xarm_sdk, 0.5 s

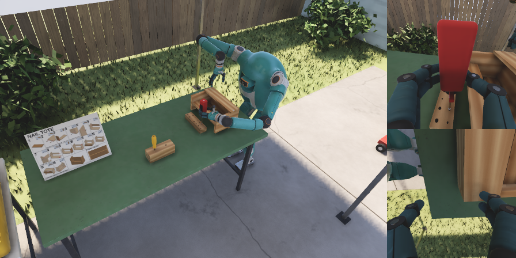R 333 -143 201, 0 0 -100, 100 2 0, 106, tips 0 -62 146, 12 61 147, -12 61 146. L 615 76 183, 14 -97 -20, -99 -15 1, 35, tips 0 28 145, 12 -24 145, -12 -24 145. Base. Camera 1506 1246 1359, -42 -60 -68, -84 53 5
right.set_servo_cartesian([333.3, -143.4, 201.1, -180.0, 0.0, 91.3])
right.set_gripper_position(716)
right.move_thumb(0.0, -62.5, 145.6)
right.move_index(11.5, 60.7, 146.9)
right.move_middle(-11.5, 61.1, 146.5)
left.set_servo_cartesian([615.1, 75.7, 182.6, 178.1, -78.2, -79.7])
left.set_gripper_position(236)
left.move_thumb(0.0, 27.6, 145.5)
left.move_index(11.5, -24.5, 145.0)
left.move_middle(-11.5, -24.4, 145.2)
base.move(0.0, 0.0, 0.0)

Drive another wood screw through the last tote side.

right.set_servo_cartesian([333.7, -143.4, 201.4, -180.0, 0.0, 91.3])
right.set_gripper_position(719)
right.move_thumb(0.0, -63.2, 145.5)
right.move_index(11.5, 61.1, 146.9)
right.move_middle(-11.5, 60.5, 147.1)
left.set_servo_cartesian([615.5, 76.0, 205.4, 178.6, -78.2, -80.3])
left.set_gripper_position(135)
left.move_thumb(0.0, -12.0, 126.9)
left.move_index(11.5, 8.2, 129.8)
left.move_middle(-11.5, 8.6, 130.2)
